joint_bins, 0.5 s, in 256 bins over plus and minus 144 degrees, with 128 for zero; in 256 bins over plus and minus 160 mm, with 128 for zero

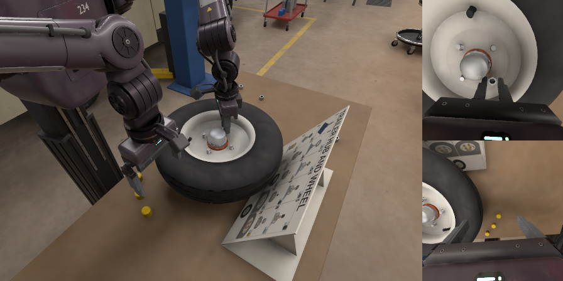R joints 128 44 -125 124 -69 19 0, 396 -179 249, -1 1 -100, -25 -97 -1, 110. L joints 117 18 -133 103 -52 18 -161, 469 100 161, 0 1 -100, -46 89 1, 23. Torso joints 785. Base. Camera 624 -442 664, -25 66 -71, 95 32 -4

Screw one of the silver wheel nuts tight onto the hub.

128 128 128 128 128 128 128 255 124 131 134 127 121 126 160 54 128 128 128 128
